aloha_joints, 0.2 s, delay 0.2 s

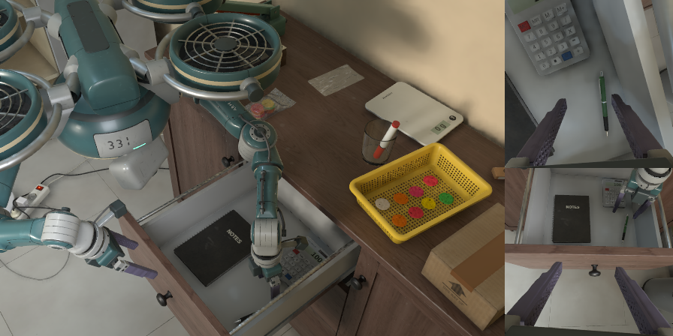R joints 69 34 -55 93 -84 90 -45, 357 -49 809, -7 53 -85, 98 17 3, 80. L joints 73 25 -88 52 79 -77 -65, 442 214 635, 1 4 -100, 100 -4 0, 68. Torso joints 363. Camera 1005 -91 1757, -61 28 -74, 42 91 0
[1.278, 0.443, -1.539, 0.899, 1.377, -1.348, -1.128, 0.85, 1.209, 0.589, -0.959, 1.631, -1.474, 1.566, -0.786, 1.00, 0.363]

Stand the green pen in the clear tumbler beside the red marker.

[1.209, 0.352, -1.538, 0.717, 1.359, -1.265, -1.216, 0.85, 1.209, 0.589, -0.959, 1.630, -1.475, 1.565, -0.787, 1.00, 0.363]
